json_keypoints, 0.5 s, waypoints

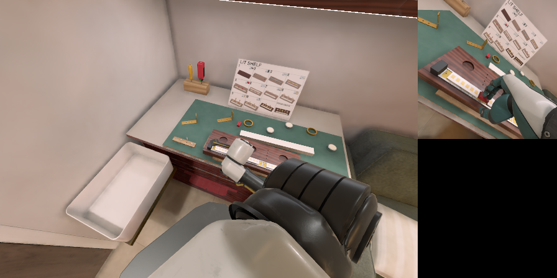R 272 -391 87, 0 0 -100, 50 -86 0, 24, tips 15 27 125, 23 66 125, 6 67 125, -10 40 65, -22 38 59. Base. Head -38 52. Camera 51 -50 711, 48 -38 -79, -61 -79 0
{"arm": {"points": [272.3, -390.9, 206.7, 261.0, -371.6, 86.7, 283.3, -409.8, 86.6], "thumb": [15.0, 27.1, 124.6], "index": [23.3, 66.2, 125.0], "middle": [6.1, 66.6, 125.2], "ring": [-9.9, 39.5, 65.3], "little": [-21.5, 38.3, 58.7]}, "base": [0.0, 0.0, 0.000], "head": [-0.662, 0.907]}

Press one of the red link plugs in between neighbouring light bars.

{"arm": {"points": [270.4, -390.2, 184.8, 256.6, -368.7, 65.5, 278.8, -406.7, 64.2], "thumb": [14.3, 26.7, 124.8], "index": [24.2, 66.4, 125.6], "middle": [6.0, 65.8, 125.6], "ring": [-9.9, 40.5, 66.1], "little": [-21.3, 38.4, 58.9]}, "head": [-0.660, 0.907]}
